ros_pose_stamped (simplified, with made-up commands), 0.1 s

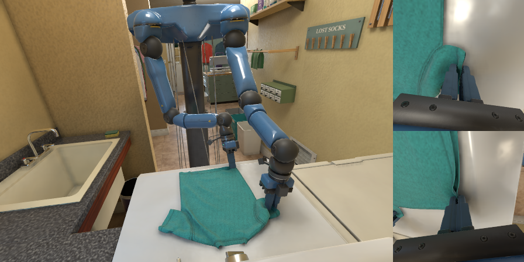R 397 116 959, 36 8 -93, -93 3 -36, 2. L 651 182 952, 0 -11 -99, 0 99 -11, 10. Base. Camera 1113 -103 1478, -91 7 -40, 11 99 -7
right_pose: {position: {x: 0.3974, y: 0.1155, z: 0.9587}, orientation: {x: -0.690, y: 0.698, z: -0.102, w: 0.159}}
right_gripper: {position: 0.0025}
left_pose: {position: {x: 0.6510, y: 0.1819, z: 0.9516}, orientation: {x: -0.001, y: 0.999, z: -0.054, w: 0.002}}
left_gripper: {position: 0.0105}
base: {forward: 0.0000, left: 0.0000, turn_left: 0.000}

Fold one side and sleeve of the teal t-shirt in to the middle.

right_pose: {position: {x: 0.3975, y: 0.1155, z: 0.9587}, orientation: {x: -0.690, y: 0.698, z: -0.102, w: 0.160}}
right_gripper: {position: 0.0010}
left_pose: {position: {x: 0.6504, y: 0.1792, z: 0.9512}, orientation: {x: -0.001, y: 0.999, z: -0.054, w: 0.001}}
left_gripper: {position: 0.0079}
base: {forward: -0.0001, left: 0.0000, turn_left: 0.000}
